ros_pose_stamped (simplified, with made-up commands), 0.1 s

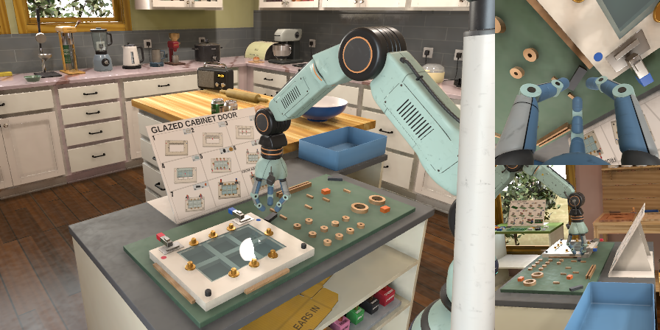R 545 -10 60, 0 0 -100, 96 28 0, 31, tips 0 -23 147, 21 11 146, -21 12 147. Base. Camera -227 728 586, 71 -60 -35, -64 -77 0
pose: {position: {x: 0.5451, y: -0.0102, z: 0.0603}, orientation: {x: 0.600, y: 0.800, z: 0.002, w: 0.001}}
gripper: {position: 0.0310}
thumb: {thumb_x: 0.0000, thumb_y: -0.0233, thumb_z: 0.1469}
index: {index_x: 0.0205, index_y: 0.0114, index_z: 0.1464}
middle: {middle_x: -0.0207, middle_y: 0.0116, middle_z: 0.1468}
base: {forward: 0.0000, left: 0.0000, turn_left: 0.000}

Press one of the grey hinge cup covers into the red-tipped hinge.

pose: {position: {x: 0.5459, y: -0.0097, z: 0.0573}, orientation: {x: 0.601, y: 0.800, z: 0.002, w: 0.001}}
gripper: {position: 0.0315}
thumb: {thumb_x: 0.0000, thumb_y: -0.0232, thumb_z: 0.1469}
index: {index_x: 0.0208, index_y: 0.0114, index_z: 0.1462}
middle: {middle_x: -0.0209, middle_y: 0.0121, middle_z: 0.1463}
